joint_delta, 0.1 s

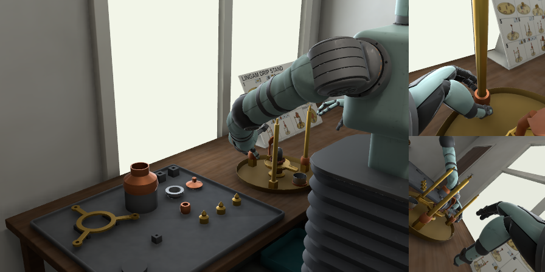R joints -2 29 26 87 133 -99 -52, 378 -370 152, 36 52 -78, 44 64 63, 81, tips 13 -9 103, 20 89 104, 5 89 105. L joints 63 6 -92 42 47 -6 92, 530 -125 52, -11 -65 -75, -99 17 0, 43, tips 13 -12 105, 20 -67 105, 5 -67 106. Torso joints 347. Base. Camera -409 1063 698, 66 -66 -36, -71 -70 0

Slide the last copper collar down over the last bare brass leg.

Rt500499500m500500500 L497510512516494490500501t500500500i500500500m500500500 B500500500
